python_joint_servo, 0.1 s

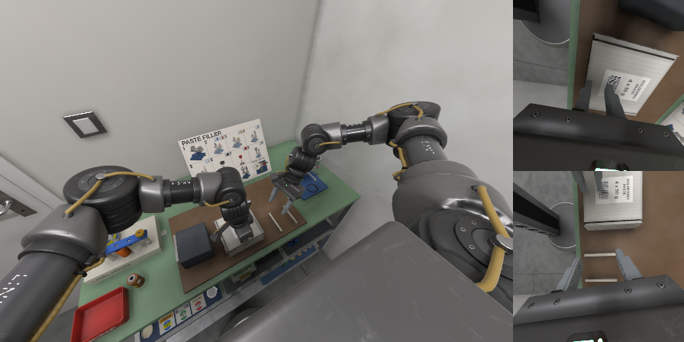R joints 88 60 -108 116 -55 8 -136, 415 -290 145, -7 41 -91, 98 19 1, 60. L joints 83 -18 -108 84 -69 -8 102, 396 -127 93, 3 -8 -100, 100 1 3, 24. Torso joints 864. Base. Camera 122 -38 712, 62 -33 -71, -47 -88 0
right.servo_j([1.534, 1.045, -1.886, 2.029, -0.959, 0.143, -2.377])
right.gripper.move(0.060)
left.servo_j([1.451, -0.310, -1.891, 1.463, -1.205, -0.132, 1.782])
left.gripper.move(0.024)
torso.move(0.864)
base.move(0.000, 0.000, 0.000)

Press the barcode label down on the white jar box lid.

left.servo_j([1.453, -0.311, -1.889, 1.463, -1.208, -0.130, 1.783])
